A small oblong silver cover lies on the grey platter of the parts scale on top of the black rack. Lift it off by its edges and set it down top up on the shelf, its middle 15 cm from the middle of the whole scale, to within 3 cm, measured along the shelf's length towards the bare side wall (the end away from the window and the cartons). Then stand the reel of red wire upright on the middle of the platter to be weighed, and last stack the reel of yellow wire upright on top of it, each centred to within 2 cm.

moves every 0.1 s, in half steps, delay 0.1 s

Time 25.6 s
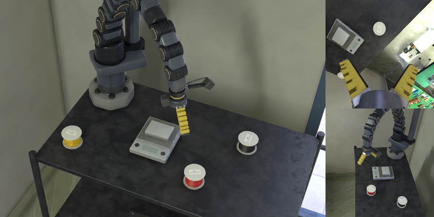C543 R514773521509599495524493403088e488700560

hold
R498514514500504502500
R492534534502510508500
R490552554504516516500
R485562566504524522500
R485566570504528524500
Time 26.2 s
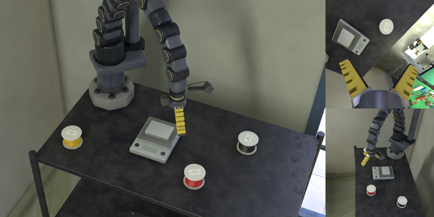C543 R512782530500600496516496401088e492701564

R483570572506530524500
R485570570506530524500
R485568572506528526500
R485568572506528526500
R485570572506530526500
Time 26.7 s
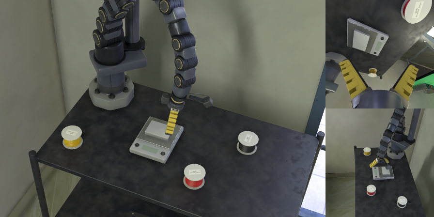C543 R508800549477597504488501401088e507711572

R483572570506530526500
R483572566506528524500
R484570554504524520500
R486562538502516514500
R490542520502508508500
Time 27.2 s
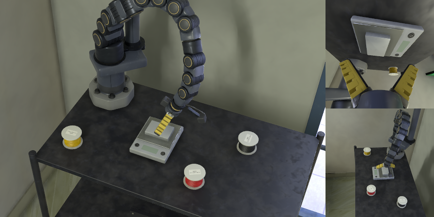C543 R504820566458589516464500407088e520729577

R496518506
hold
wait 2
R500502500
R498516502
R498532504500500500484
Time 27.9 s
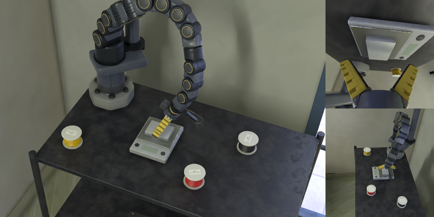C543 R503824568457588518462500408088e522734576

R496534506
R496528506
R498516502
hold
hold
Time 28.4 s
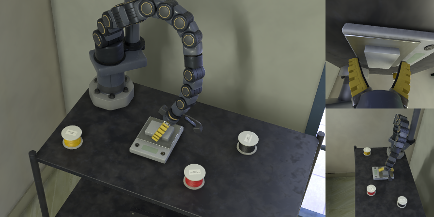C543 R502831569456588518461500408073e523741575

R500500500500500500460
R500500500500500500460
R500500500500500500460
R500500500500500500460
R500500500500500500490
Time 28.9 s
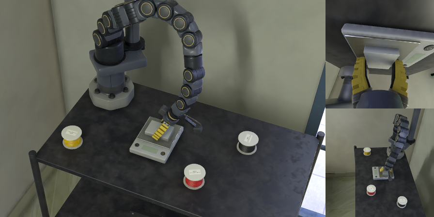C543 R502831569457588518461500408054e523741575

R500500500500500500490
R500500500500500500490
hold
hold
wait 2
R490480502500506500500
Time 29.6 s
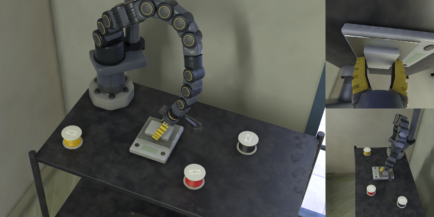C543 R502831569456588518461500408054e523741575

R474460506500512500500
R442464515500520500500
R410480523500528500500
R398492523500532500500
R396504525500530500500e420500447
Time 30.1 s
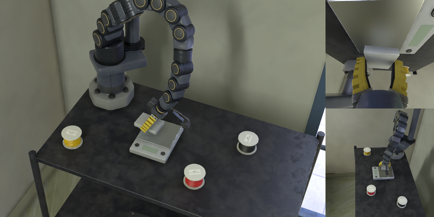C543 R490824572460588524448500414054e515733572

R400520525500530502500
R410532523500528502500
R442542513500520500500
R474544508500512500500
R492528504500506500500
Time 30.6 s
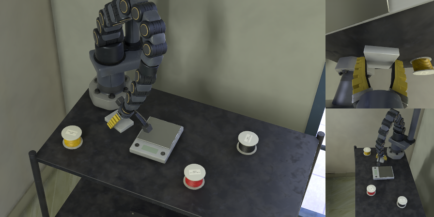C543 R466831578468588534428500431054e495740558

hold
hold
hold
R498510500
R494518500
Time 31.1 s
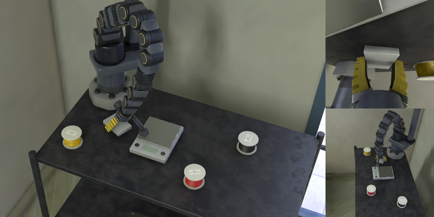C543 R465835578469588535426500433054e494744556

R496516500
R500510500
R500506500
R500504500500500500521
hold
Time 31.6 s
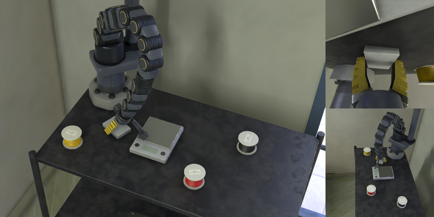C543 R464838578469588535426500433054e494747554

hold
hold
hold
hold
R510474492496500496515
R524450478490500490500
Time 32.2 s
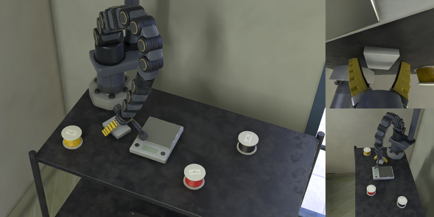C543 R465838578469589535426500433074e494748554

R544450460482498484500
R560462449476498478500
R571472441474498474500
R573480439474498474500
R575486437472498474500
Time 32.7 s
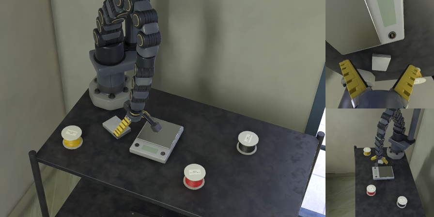C543 R479827565486598516427501432088e492730559

R575488437472498474500
R575488439472498474500
R573488437472498474500
R575488437474498474500
R575488437472498472500
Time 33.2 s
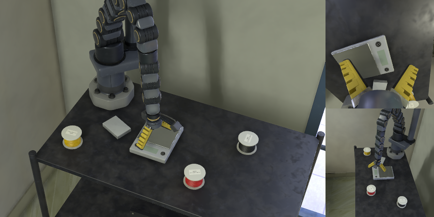C543 R500823548511599490429501430088e490726559

R573490441472498472500
R573492439472498474500e492522480
R577496437474498474500
R575502439474498474500
R558514451480498480500
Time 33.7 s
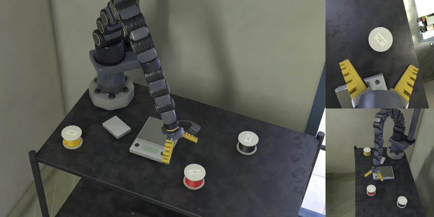C543 R520821530535588466430500429088e487730553

R538526468490498490500
R520518482494500496500
R506508496
R500502500
hold
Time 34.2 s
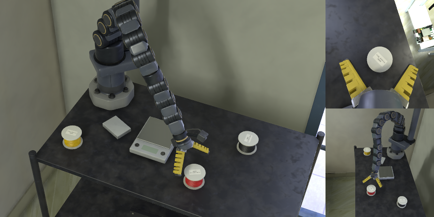C543 R528825524541582460430500428088e488739550

R500504500
R504516496
R508528492500500500490
R508532492
R508524492
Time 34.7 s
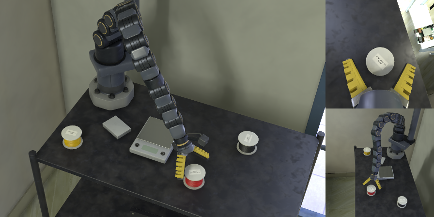C543 R529829523541582460430500428079e489743549

R504514494
hold
hold
R500500502500500500460
R500500500500500500460
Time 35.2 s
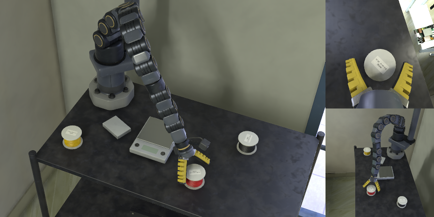C543 R529832522541582460430500428079e490746548

R500500500500500500460
R500500500500500500460
R500500500500500500490
R500500500500500500490
R500500500500500500490
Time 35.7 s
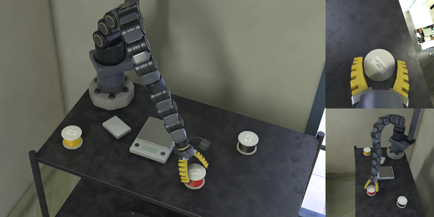C543 R529832522541582460430500428061e490747548

hold
hold
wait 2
R498478502500492500500
R496456506500484500500
R490450518500474500500
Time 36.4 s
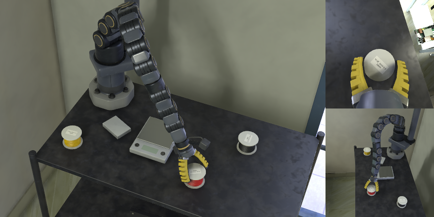C543 R529830522542582461432500427061e489745548

R482456532500466500500
R474468540500464500500
R472476544500462500500
R470486550502462500500
R468492550502464500500
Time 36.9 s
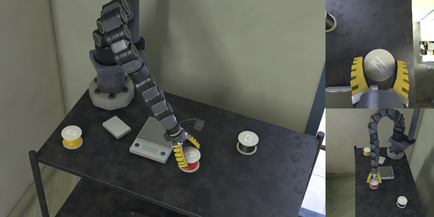C543 R524820531552582475457500410061e474737549

R468494550500464500500
R470496552500462500500
R470498550500462500500
R468498550500462500500
R468498552502462500500
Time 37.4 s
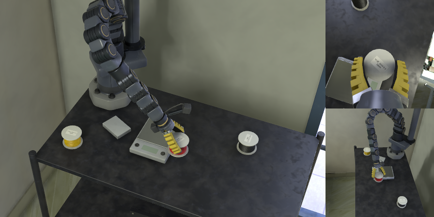C543 R515819545557582494491499400061e459737550

R470498552502464500500
R470498552500464500500
R470500550500464500500e466508510
R468502550500464500500
R470506550502464502500
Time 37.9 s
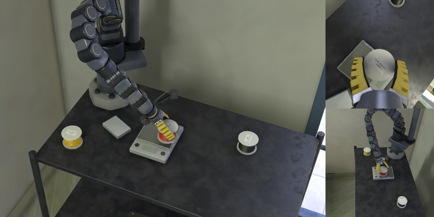C543 R507818559556582515526499403061e449739552

R476512542502472500500
R482518530500482500500
R490514516
hold
hold
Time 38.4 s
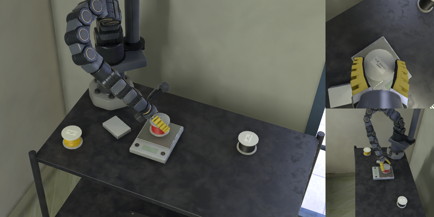C543 R501822569551582526546500411061e446742553

hold
R502506500
R502514500
R502514500
R502510500
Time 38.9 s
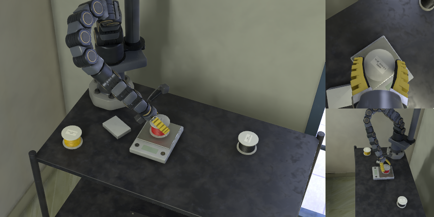C543 R501824569551582526546500411061e447744552

R500506500
R500502500500500500516
R500500500
hold
hold
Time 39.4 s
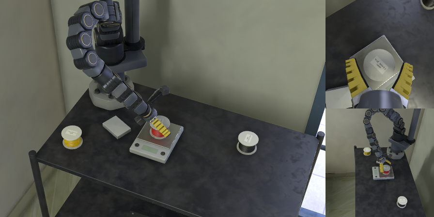C543 R501825569551582526546500411079e447745551

hold
hold
R488478496500500500509
R470456490
R442458481
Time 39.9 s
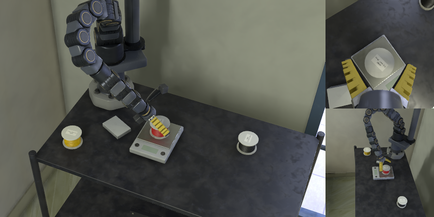C543 R499822568551582526546500411088e446743552

R418472473
R406486473502508500500
R408496477502520502500
R420502483500528502500
R430502487500532502500
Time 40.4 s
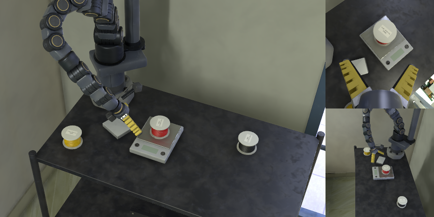C543 R477816562553582521536500407088e423738562

R436502489502534502500
R438502491502536504500
R438502495500538504500
R436504497500536502500
R436502499500536502500
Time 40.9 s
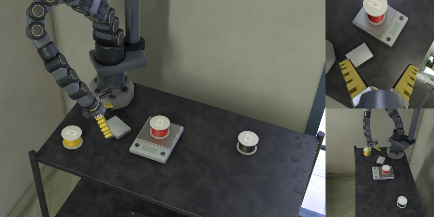C543 R459817560555583503504501400088e408737573

R438502501500536504500
R438502503500536504500
R440502505500536502500
R438504507500536502500
R438506509500534502500
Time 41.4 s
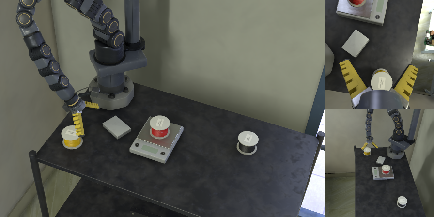C543 R442818561551585484469501405088e398735587

R438508507500534502500
R442514507500534502500
R454526506500528502500
R470534502500518502500
R486524500500510502500
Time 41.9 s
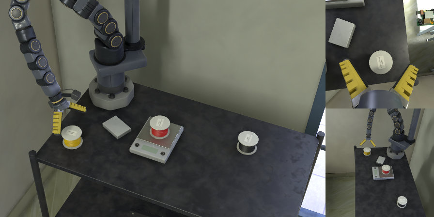C543 R427822563543585470443500418088e390738598

hold
hold
hold
R502516498
R504532496500500500489
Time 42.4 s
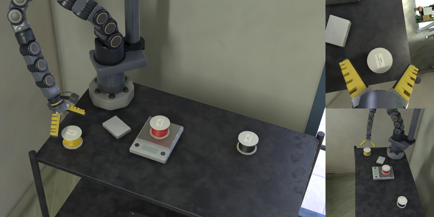C543 R426825563541586469441500419088e389740598

R506534496
R504528496
R502516498
hold
hold
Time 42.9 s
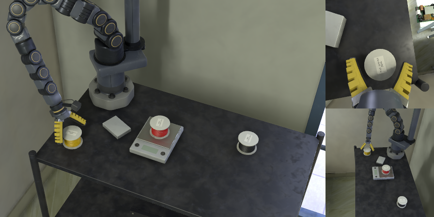C543 R428832562542586469441500419078e388747594

R500500500500500500460
R500500500500500500460
R500500500500500500460
R500500500500500500490
R500498500500500500490
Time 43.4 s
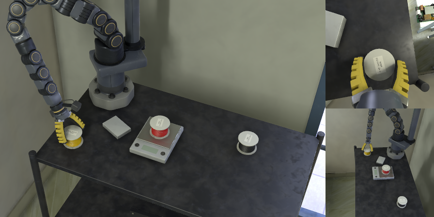C543 R428832562542586469441500419061e388747594

R500498500500500500490
hold
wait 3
R498472500500494500500
R498442500500488500500
R500418498500476500500e518432530
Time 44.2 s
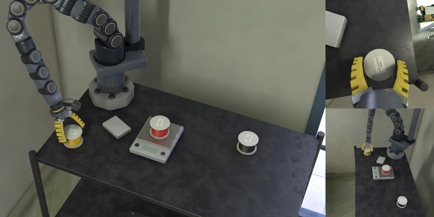C543 R428829562542586470442500418061e388745595

R504406498500466500500
R524410496500462500500
R552428494500462500500
R578458493500462498500
R592484491500460498500
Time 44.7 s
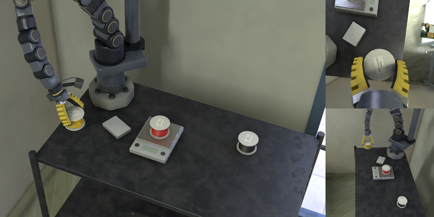C543 R433807561548586484469500405061e396727599

R596498491500460500500
R596500491500462500500e555500424
R598498495500464500500e559502429
R598498501500462500500
R596500509500462500500
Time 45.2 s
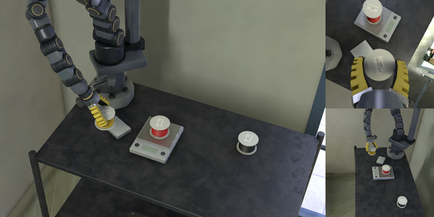C543 R459805559551586503505500400061e410726579

R596500519500462500500
R594498525500462500500
R594498529500462500500
R594502531500462498500
R592506529500464498500e588514465
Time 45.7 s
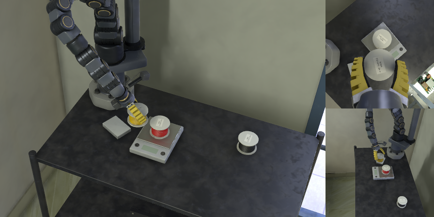C543 R486805564547586521541500409061e433725564

R568520521500476500500e570522471
R540530514500486500500
R516522508
hold
hold
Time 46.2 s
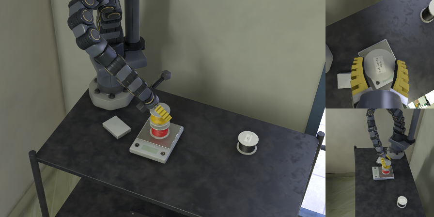C543 R501811569542586530558500419061e449730556

R500498498
hold
R500506500
R500512500
R500512500
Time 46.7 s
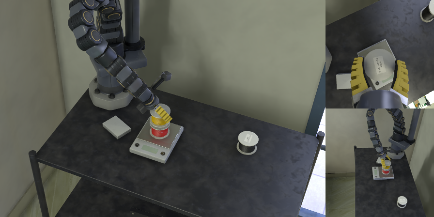C543 R501812569542586530558500419061e450730556

R500508500
R500506500
R500504500500500500516
hold
hold
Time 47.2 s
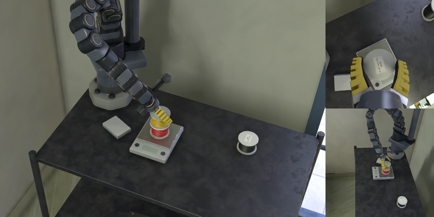C543 R501814569542586530558500419073e450732555

hold
hold
hold
R498476500500500500508
R496450498
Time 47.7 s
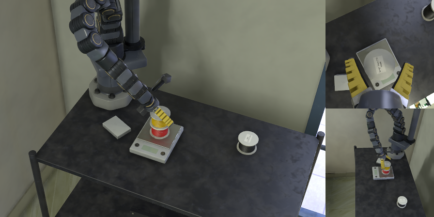C543 R501813569542586530558500419080e450732555

R494430496
R494420494
R494428496
R496448498
R498472496
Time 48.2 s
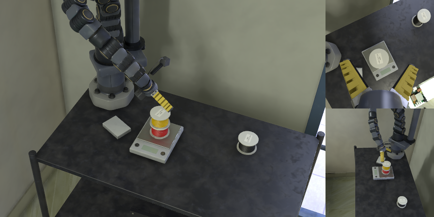C543 R500794568542586530558500419088e445719563

hold
hold
hold
hold
hold
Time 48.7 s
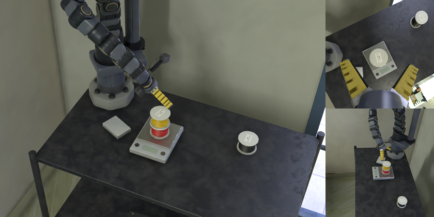C543 R499792568542586530558500419088e444717565

R500500500
hold
hold
hold
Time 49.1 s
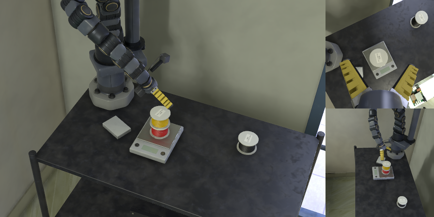C543 R499792568542586530558500419088e444717565

hold
hold
hold
hold
hold
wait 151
done
